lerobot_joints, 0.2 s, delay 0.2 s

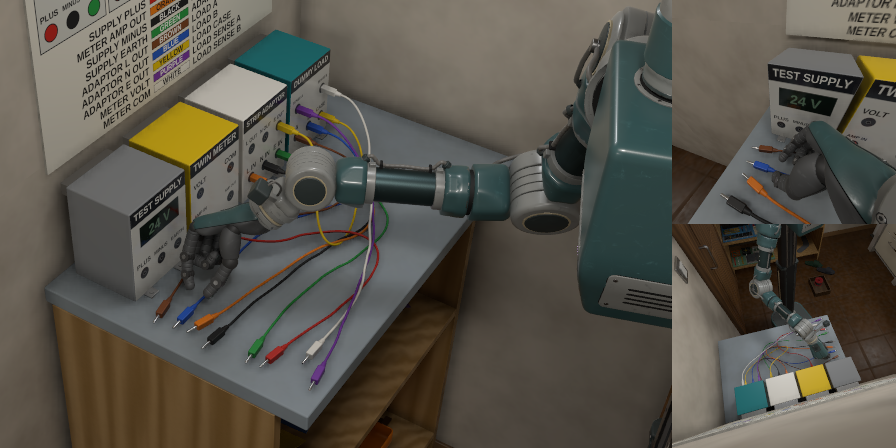R joints 8 26 -12 89 35 -45 37, 575 -179 34, 15 53 -84, 95 -30 -2, 7, tips 15 31 124, 15 62 125, 6 44 74, -10 40 66, -21 39 59. Torso joints 861. Base. Camera 216 921 1104, 12 -76 -63, -98 -20 6
{"j1.pos": 8.3, "j2.pos": 26.0, "j3.pos": -12.5, "j4.pos": 89.1, "j5.pos": 35.3, "j6.pos": -45.1, "j7.pos": 36.7, "grip.pos": 7, "thumb_x.pos": 15.0, "thumb_y.pos": 31.2, "thumb_z.pos": 124.3, "index_x.pos": 15.5, "index_y.pos": 62.1, "index_z.pos": 125.4, "middle_x.pos": 6.3, "middle_y.pos": 43.8, "middle_z.pos": 74.1, "ring_x.pos": -9.8, "ring_y.pos": 40.4, "ring_z.pos": 65.9, "little_x.pos": -21.4, "little_y.pos": 39.2, "little_z.pos": 59.4, "t1.pos": 860.6, "forward.pos": 0.0, "left.pos": 0.0, "turn_left.pos": 0.0}

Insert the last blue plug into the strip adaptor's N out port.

{"j1.pos": 8.7, "j2.pos": 24.8, "j3.pos": -13.2, "j4.pos": 86.3, "j5.pos": 35.0, "j6.pos": -43.0, "j7.pos": 35.7, "grip.pos": 7, "thumb_x.pos": 14.5, "thumb_y.pos": 31.2, "thumb_z.pos": 124.8, "index_x.pos": 15.2, "index_y.pos": 62.4, "index_z.pos": 125.8, "middle_x.pos": 6.4, "middle_y.pos": 43.7, "middle_z.pos": 73.3, "ring_x.pos": -9.9, "ring_y.pos": 39.9, "ring_z.pos": 65.1, "little_x.pos": -21.4, "little_y.pos": 39.5, "little_z.pos": 58.7, "t1.pos": 860.6, "forward.pos": 0.0, "left.pos": 0.1, "turn_left.pos": 0.0}
